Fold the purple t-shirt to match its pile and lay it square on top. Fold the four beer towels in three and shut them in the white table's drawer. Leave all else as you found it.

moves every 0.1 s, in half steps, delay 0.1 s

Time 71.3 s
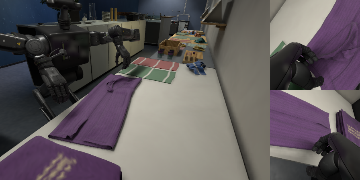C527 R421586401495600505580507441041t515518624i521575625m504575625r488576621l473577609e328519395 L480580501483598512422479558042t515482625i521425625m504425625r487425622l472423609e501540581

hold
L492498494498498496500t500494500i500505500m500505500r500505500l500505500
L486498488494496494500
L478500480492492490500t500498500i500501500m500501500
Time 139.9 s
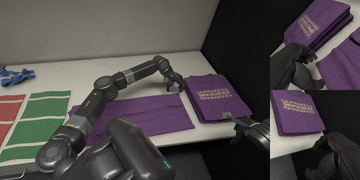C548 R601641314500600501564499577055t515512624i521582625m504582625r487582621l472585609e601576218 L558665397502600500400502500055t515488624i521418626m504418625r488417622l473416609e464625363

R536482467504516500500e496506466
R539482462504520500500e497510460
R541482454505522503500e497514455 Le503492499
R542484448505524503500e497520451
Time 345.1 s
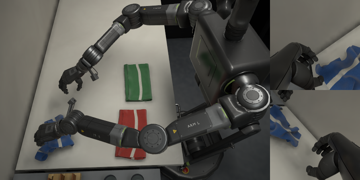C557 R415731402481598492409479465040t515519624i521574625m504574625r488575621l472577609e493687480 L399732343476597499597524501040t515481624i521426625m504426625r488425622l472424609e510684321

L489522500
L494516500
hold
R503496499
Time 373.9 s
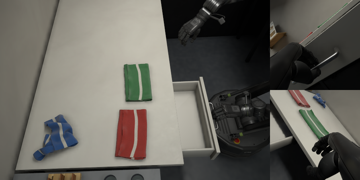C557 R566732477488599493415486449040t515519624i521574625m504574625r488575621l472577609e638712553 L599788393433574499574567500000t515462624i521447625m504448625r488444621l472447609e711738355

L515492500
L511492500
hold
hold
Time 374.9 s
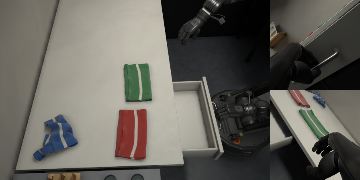C557 R566732477488599493415486449040t515519624i521574625m504574625r488575621l472577609e638712553 L603788393433574499574567500000t515462624i521447625m504448625r488444621l472447609e713737354

L517492501
L517492501
L515492500
L514492502
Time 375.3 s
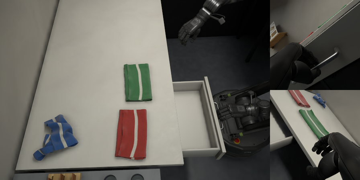C557 R567732477488599493415486449040t515519624i521574625m504574625r488575621l472577609e638712553 L606788393433574499574567500000t515462624i521447625m504448625r488444621l472447609e715736353

L514492502
L517492501
L517492501
L517492501
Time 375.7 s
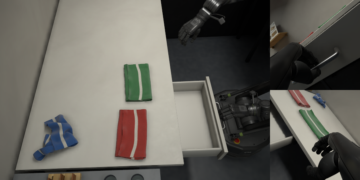C557 R566732477488599493415486449040t515519624i521574625m504574625r488575621l472577609e638712553 L608788393433574499574567500000t515462624i521447625m504448625r488444621l472447609e716735352

L515492500
L517492501
L516492502
L517492501
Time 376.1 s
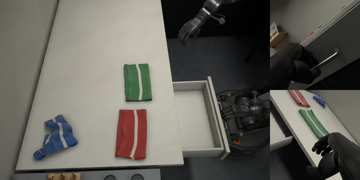C557 R567732477488599493415486449040t515519624i521574625m504574625r488575621l472577609e638712553 L611788393433574499574567500000t515462624i521447625m504448625r488444621l472447609e717734352

L515490500
L514490502
L514492502
L517490501
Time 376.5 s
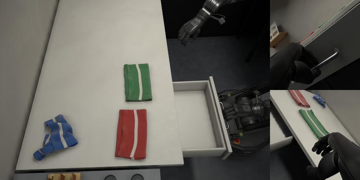C557 R567732477488599493415486449040t515519624i521574625m504574625r488575621l472577609e638712553 L613788393433574499574567500000t515462624i521447625m504448625r488444621l472447609e719733351

L517490501
L516490502
L514490502
L514490502
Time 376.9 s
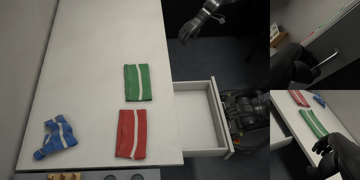C557 R567732477488599493415486449040t515519624i521574625m504574625r488575621l472577609e638712553 L616788393433574499574567500000t515462624i521447625m504448625r488444621l472447609e720732351

L514490502
L517490501
L517490501
L516490502
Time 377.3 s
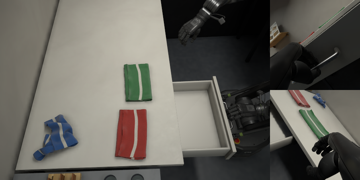C557 R567732477488599493415486449040t515519624i521574625m504574625r488575621l472577609e638712553 L618788393433574499574567500000t515462624i521447625m504449625r488444621l472447609e721731350

L514490502
L516490502
L517490501
L517490501
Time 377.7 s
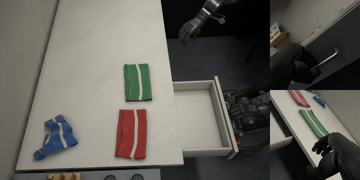C557 R567732477488599493415486449040t515519624i521574625m504574625r488575621l472577609e638712553 L620788393433574499574567500000t515462624i521447625m504449625r488444621l472447609e722730349

L516490502
L514490502
L514490502
L516490502
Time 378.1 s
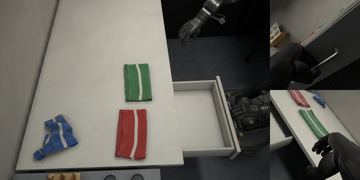C557 R567732477488599493415486449040t515519624i521574625m504574625r488575621l472577609e638712553 L623788393433574499574567500000t515462624i521447625m504449625r488444621l472447609e723729349

L517490501
L517490501
L514490502
L514490502
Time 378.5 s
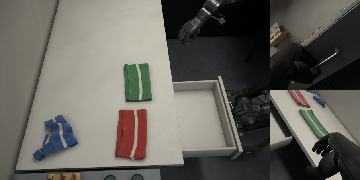C557 R567732477488599493415486449040t515519624i521574625m504574625r488575621l472577609e638712553 L625788393433574499574567500000t515462624i521447625m504449625r488444621l472447609e724727348

hold
hold
L504490502
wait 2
L500498500500500500500
hold
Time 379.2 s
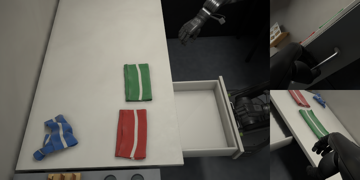C557 R567732477488599493415486449040t515519624i521574625m504574625r488575621l472577609e638712553 L627788393433574499574567500000t515462624i521447625m504449625r488444621l472447609e725727348

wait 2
Lt503474489i499511495m501506497r500502499l501502500
Lt501491497i500504498m500502499r500501500l500501500
Lt500501500i500499500m500499500r500499500l500499500
Lt500501500i500499500m500499500r500499500l500498500
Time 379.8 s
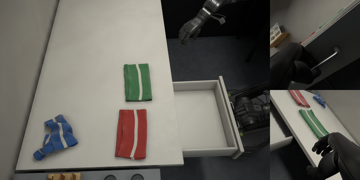C557 R567732477488599493415486449040t515519624i521574625m504574625r488575621l472577609e638712553 L627788393433574498574567500001t515463624i522447625m504448626r488444621l472447609e725727348

Lt500501500i500498500m500498500r500498500
Lt500501500i500498500m500498500r500497500l500498500
Lt500504499i500494500m500492500r500494500l499493500
Lt500511499i500488500m500488499r500491500l499487500
Lt500515500i500484501m500487499r500486500l500482500
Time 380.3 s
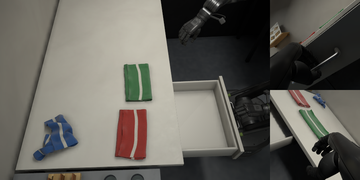C557 R567732477488599493415486449040t515519624i521574625m504574625r488575621l472577609e638712553 L627788394433574499574567500008t515466624i522443625m504444626r488440621l472444609e725727348

Lt500511501m500487500r500490500
Lr500493500l501491500
Lt500501500
hold
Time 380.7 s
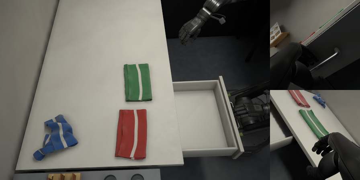C557 R567732477488599493415486449040t515519624i521574625m504574625r488575621l472577609e638712553 L627788394433574499574567500037t514480625i522428626m504428625r488427621l472426609e725727348

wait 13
L496504500
L496504500502500501500
hold
hold
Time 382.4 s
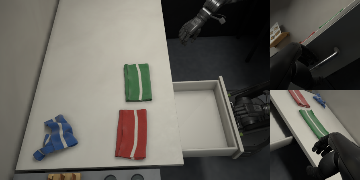C557 R567732477488599493415486449040t515519624i521574625m504574625r488575621l472577609e638712553 L627788394433574499574567500037t515480624i522427626m504427625r488426621l472424610e725727348

L504492500
L512484498
L520480499
L524478499
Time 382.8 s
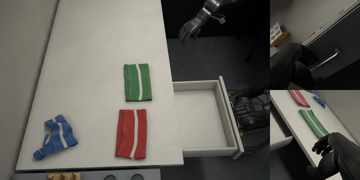C557 R567732477488599493415486449040t515519624i521574625m504574625r488575621l472577609e638712553 L628787394433574499574567501037t515480624i522427626m504427625r488426621l472424610e726726347

L524472499501498498500
L523466497
L515464495
L506462496
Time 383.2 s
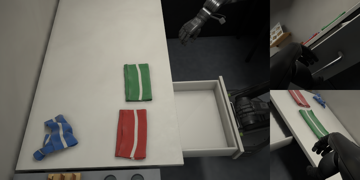C557 R567732477488599493415486449040t515519624i521574625m504574625r488575621l472577609e638712553 L633781393433574499574567502037t515480624i522427626m504427625r488426621l472424610e730721345

L499460493499498497500
L497458492
L498456490501498498500
L498456490501498498500
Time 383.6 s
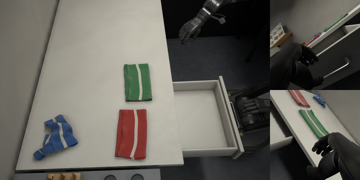C557 R567732477488599493415486449040t515519624i521574625m504574625r488575621l472577609e638712553 L634773392434575498575566502038t515480624i522427626m504427625r488426621l472424610e733717343

L496460490499498497500
L496468490499496497500
L497476492
L496480494501498498500
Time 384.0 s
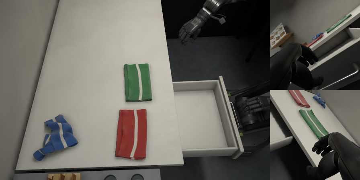C557 R567732477488599493415486449040t515519624i521574625m504574625r488575621l472577609e638712553 L634765390436576497576564503038t515480624i522427626m504427625r488426621l472424610e735712341

hold
L498496499
hold
hold
R497490507500506500500 L492496499
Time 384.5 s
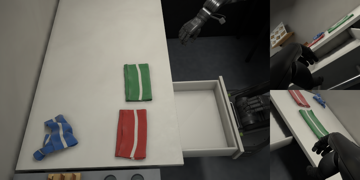C557 R567732477488599493415486449040t515519624i521574625m504574625r488575621l472577609e638712553 L633762389436577497577564504038t515480624i522427626m504427625r488426621l472424610e735711341

R493478517499512502500 L481492499
R490466528498518506500 L471486497501500498500
R487458538497522507500 L463482496500500496500
R487446547496530509500 L453478494500500496500
